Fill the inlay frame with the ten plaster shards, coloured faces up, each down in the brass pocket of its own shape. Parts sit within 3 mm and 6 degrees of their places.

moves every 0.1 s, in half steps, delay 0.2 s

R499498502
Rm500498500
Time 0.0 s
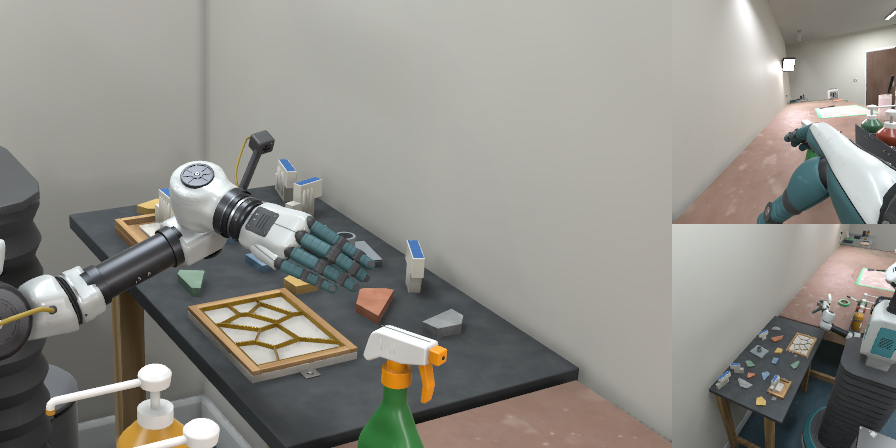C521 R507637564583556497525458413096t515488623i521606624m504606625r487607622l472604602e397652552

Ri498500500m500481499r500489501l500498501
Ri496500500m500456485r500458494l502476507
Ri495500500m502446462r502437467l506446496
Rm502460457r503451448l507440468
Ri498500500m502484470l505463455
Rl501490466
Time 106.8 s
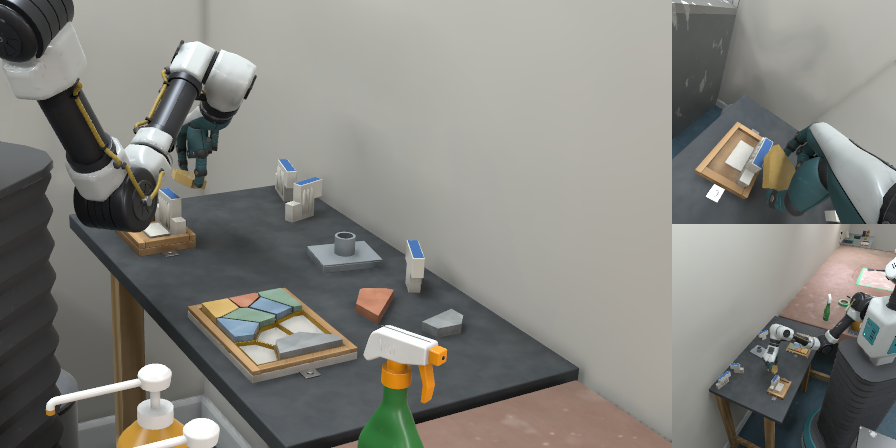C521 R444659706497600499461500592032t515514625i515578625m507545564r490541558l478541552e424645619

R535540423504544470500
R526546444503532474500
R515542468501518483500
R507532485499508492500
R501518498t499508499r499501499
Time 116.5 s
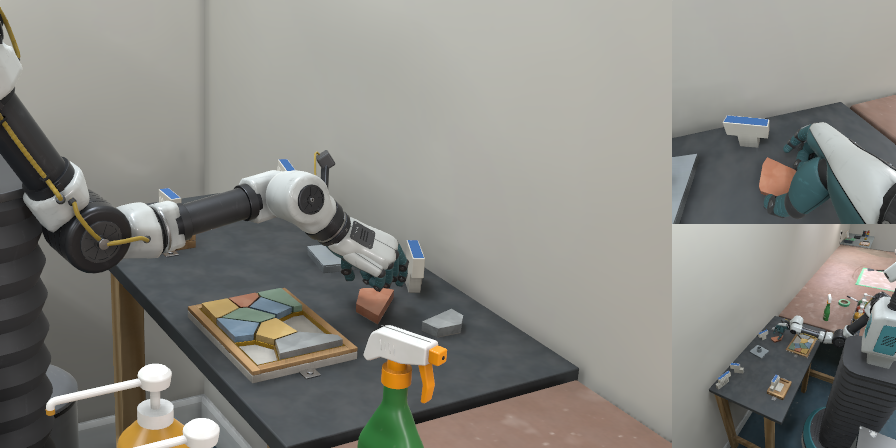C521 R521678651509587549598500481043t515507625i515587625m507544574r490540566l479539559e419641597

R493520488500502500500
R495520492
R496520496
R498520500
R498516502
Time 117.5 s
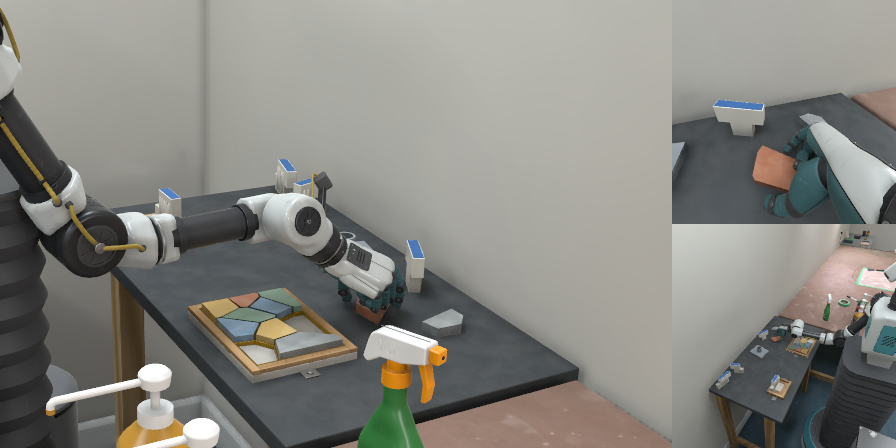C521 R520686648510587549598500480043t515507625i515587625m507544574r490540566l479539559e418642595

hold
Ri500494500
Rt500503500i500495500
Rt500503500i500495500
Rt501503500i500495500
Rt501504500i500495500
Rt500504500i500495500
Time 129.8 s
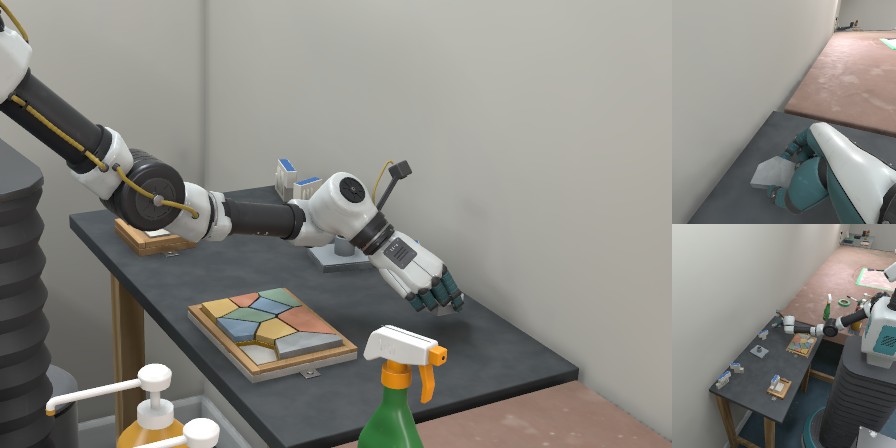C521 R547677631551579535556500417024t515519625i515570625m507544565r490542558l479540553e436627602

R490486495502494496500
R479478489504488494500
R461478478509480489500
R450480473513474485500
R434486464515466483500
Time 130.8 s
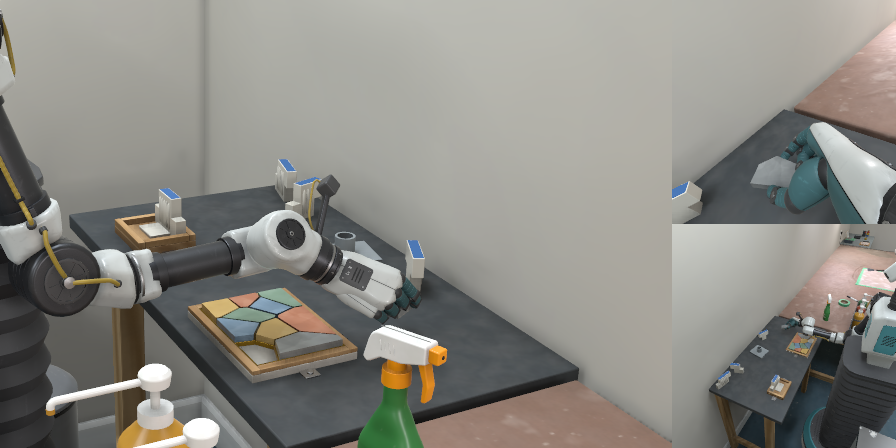C521 R523673619539561569587501451024t515518625i515570625m507545565r490542558l478541553e409648567

R399494450496440500500
R399494452486438501500
R399492454478438501500
R402494458470442500500
R412500462468448498500
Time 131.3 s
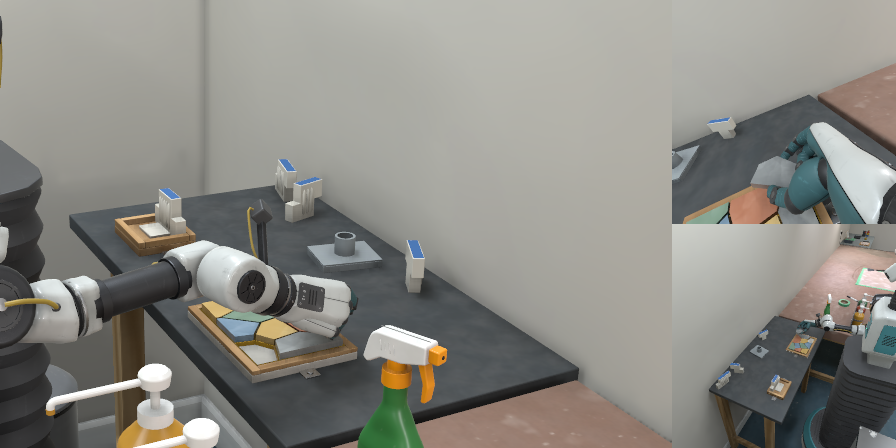C521 R496673606501565576600499500024t515518625i515570625m507545565r490542558l478541553e402637528

R432508472472458496500
R453516481478470497500
R475518490486482497500
R490514495494492500500
R498506500
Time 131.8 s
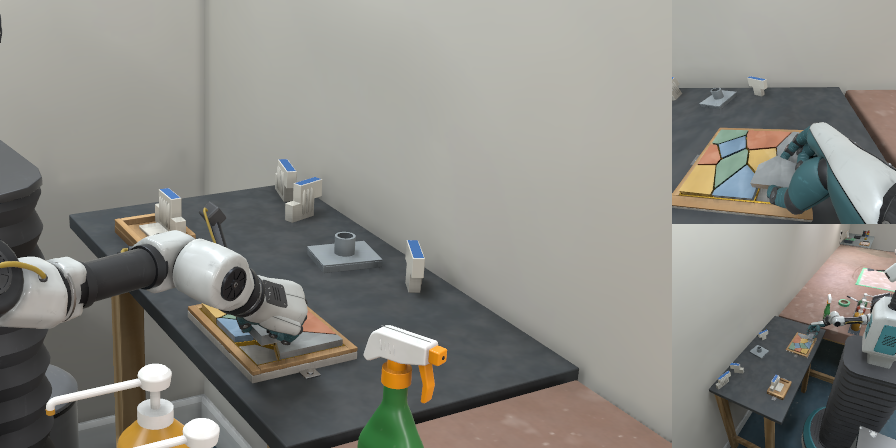C521 R480676599481579558595500532024t515518625i515570625m507545565r490542558l478541553e405623512

hold
R500498502
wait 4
R502498504
hold
hold
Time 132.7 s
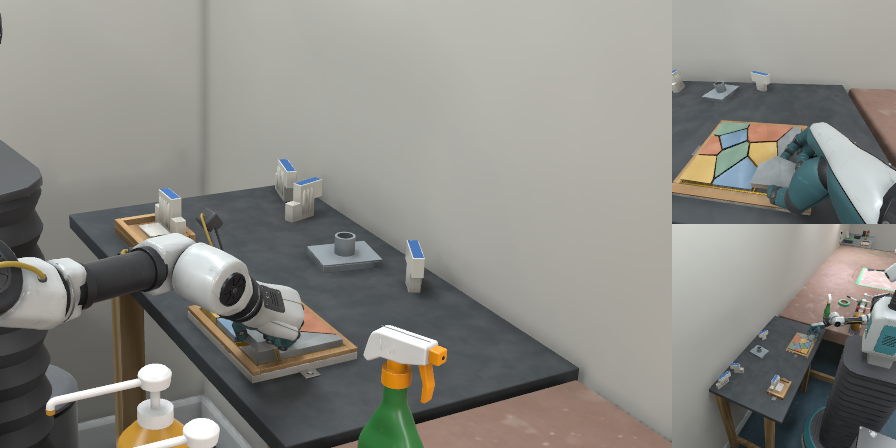C521 R479677599480580557594500533024t515518625i515570625m507545565r490542558l478541553e405624512

hold
R500508502500500498500
R498516502500500494500
R496516502503500488500
R494510502505500482500
R494506500505500482500
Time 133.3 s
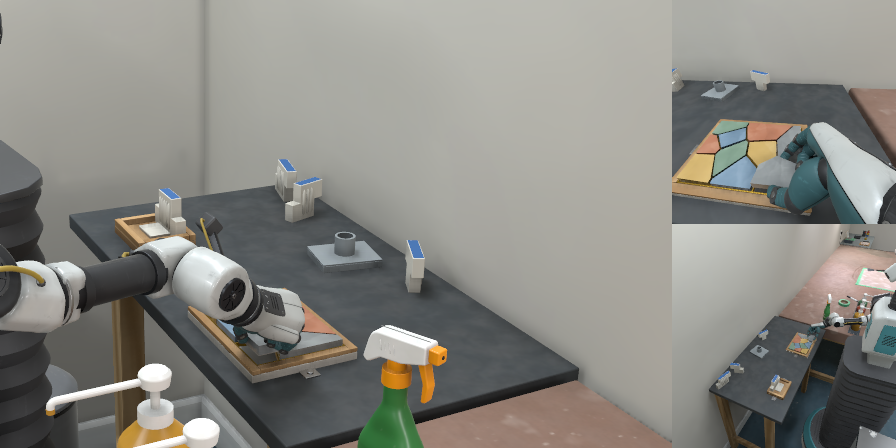C521 R480680599482580557594497533024t515518625i515570625m507545565r490542558l478541553e402626514

R494506500505500484500
R496504500505500486500
R496504502503500490500
hold
R498504504500500498500
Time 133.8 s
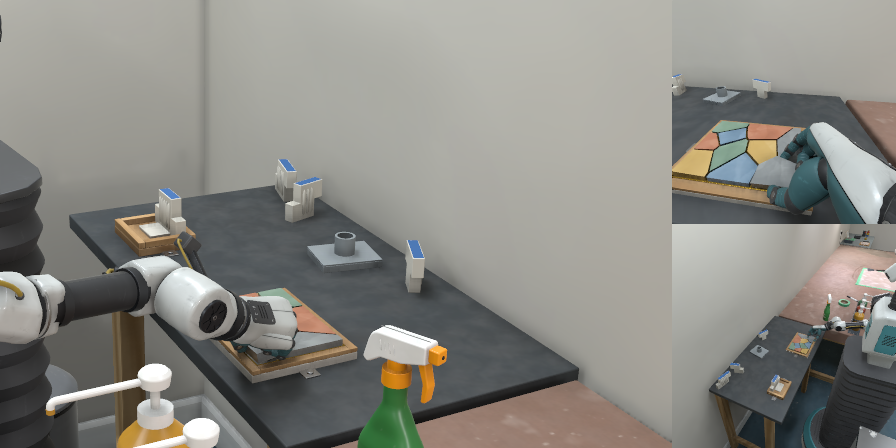C521 R479681598493579561593483533024t516519625i515570625m507545565r490542558l478541553e397628515

Rt498508499r500501499
hold
hold
R500502502t499504499i501496499
Rt501500500i500499500r500499500
R500498504t500498500i500502500
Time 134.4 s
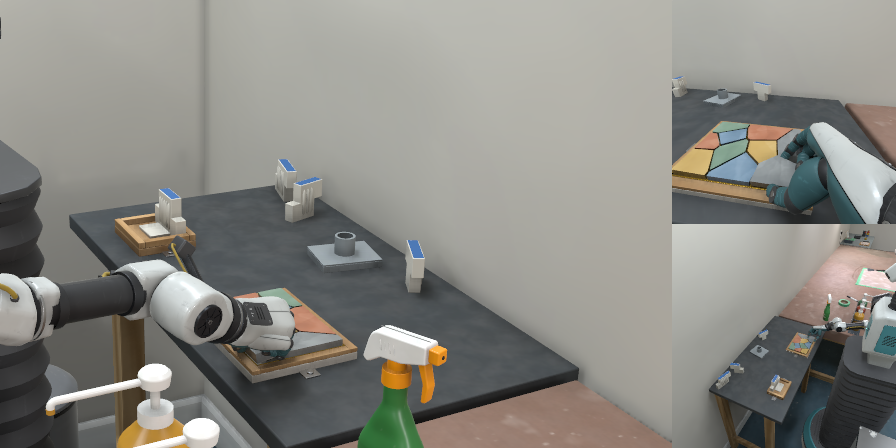C521 R479681598494579561593481533024t517519624i515571625m507545565r490543557l478541553e397628515

R500494504t500495500i500504500
R500484504500500504500t499489500i500511500m500499502r500500502l500500502
R500474504497500508500t498478500i500523500m500499505r500500504l500499504
R503466510497500510500t498482500m500500506r500499503
R507458520497500508500t499490499m500500506r500500502l500500503
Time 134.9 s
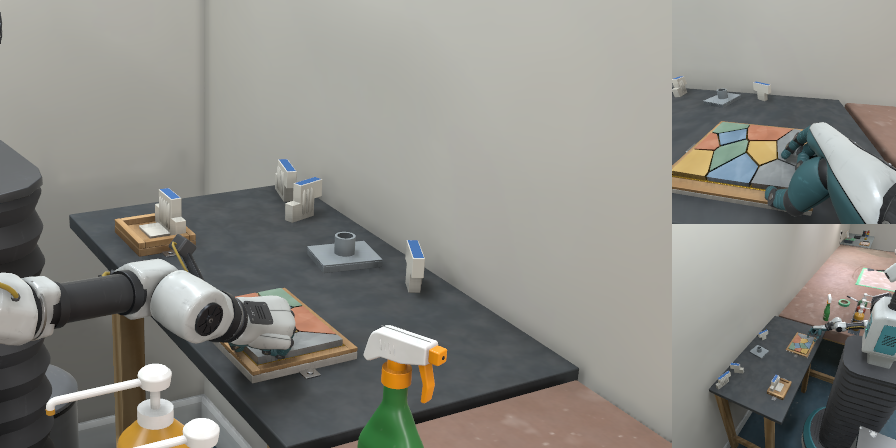C521 R479680598493579561593483533036t517511625i515580626m507544566r490542559l478541554e398626513

R511442541499500510500r500500502l500500502
R516430557501500514500m499500503r500500502
R520430565501500516500r500500502l501500501
R518440563501500516500m500500501r500500502l501500501
R513460549499500512500r500500502
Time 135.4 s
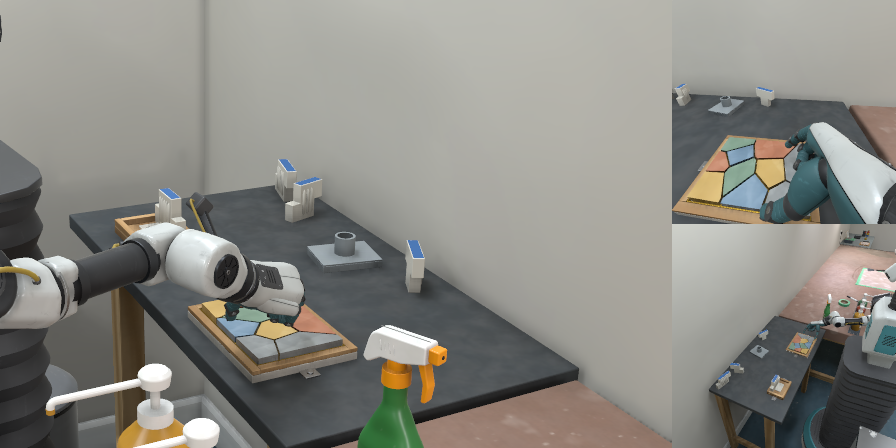C521 R481667607485578561594492533058t515497624i515597626m506544574r490541563l478540558e406628517

R508480533499500508500l500499501
R505494516r500499501
Rr500499501
hold
R498498502
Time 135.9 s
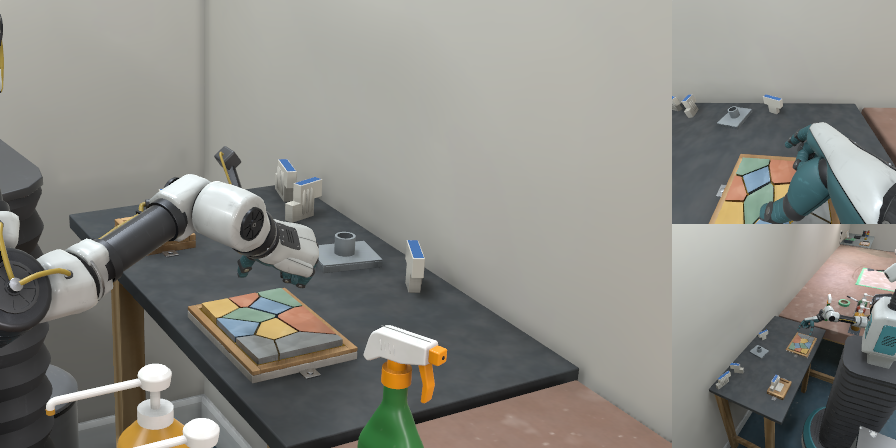C521 R484660615479577561595500533058t515497624i515597626m506544574r490540565l478539559e409633525

hold
hold
hold
hold
hold
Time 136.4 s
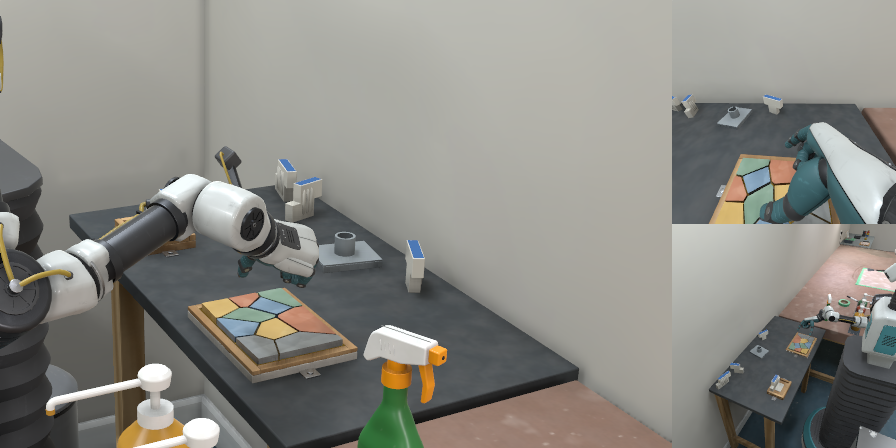C521 R483660615479577561595500533058t515497624i515597626m506544574r490540566l478539559e409633525

hold
hold
hold
hold
hold
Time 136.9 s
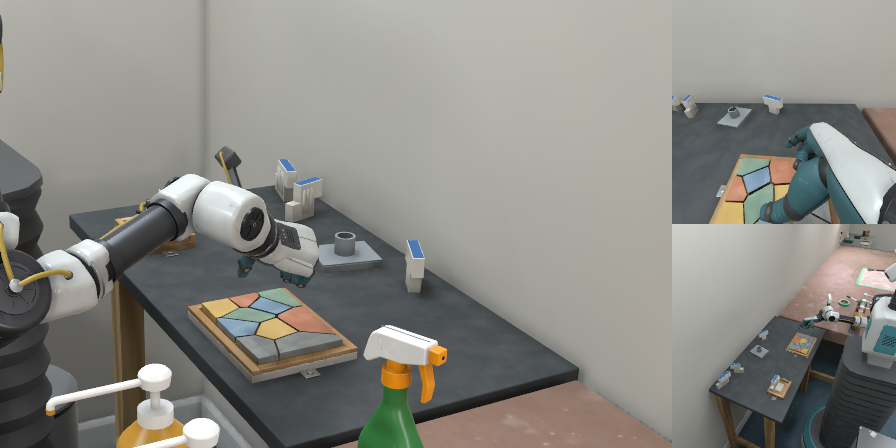C521 R483660615479577561595500533058t515497624i515597626m506544574r490540566l478539559e409633525

done
